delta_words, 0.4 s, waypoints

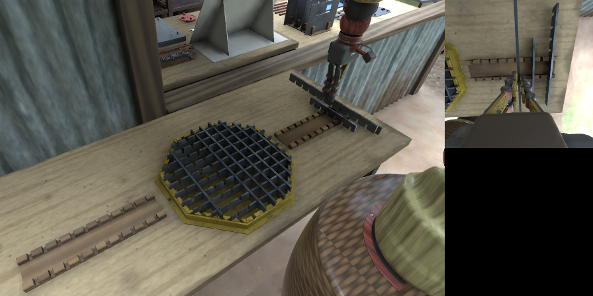R 377 535 831, 0 100 1, 82 -1 58, 5. Base. Camera 662, 2 69 72, 100 -3 0

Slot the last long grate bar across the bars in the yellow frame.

R left 137 up 2 near 97 tipaway 0 close 5 B500500500
